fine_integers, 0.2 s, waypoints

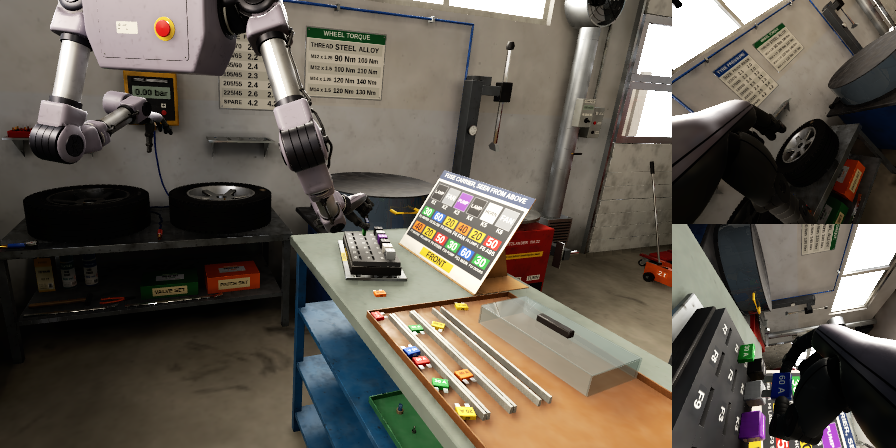R 318 -487 111, 30 -71 -64, 93 7 35, 13, tips 14 26 109, 22 63 110, 5 45 63, -12 43 56, -28 40 51. L 408 288 310, 47 8 -88, -88 10 -46, 96, tips 15 12 123, 26 -105 124, 5 -106 125, -16 -106 122, -40 -102 103. Base. Camera -1001 -590 508, 94 15 -29, 18 -98 5
31841,-48711,11127,16901,15546,-3647,1335,1418,2584,10856,2237,6343,10979,500,4497,6262,-1180,4309,5551,-2773,4015,5130,40781,28792,30981,-18290,19837,-3748,9600,1502,1198,12309,2592,-10543,12443,500,-10620,12530,-1612,-10634,12168,-3973,-10203,10318,0,0,0

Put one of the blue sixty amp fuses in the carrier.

33341,-48768,9735,16389,16085,-3648,0,1960,4692,9951,2141,4381,9850,500,4436,6304,-1175,4321,5587,-2755,4025,5132,40789,28799,30986,-18291,19843,-3758,9600,1500,1195,12310,2592,-10540,12445,500,-10616,12531,-1612,-10633,12168,-3972,-10201,10319,-7,-17,-1
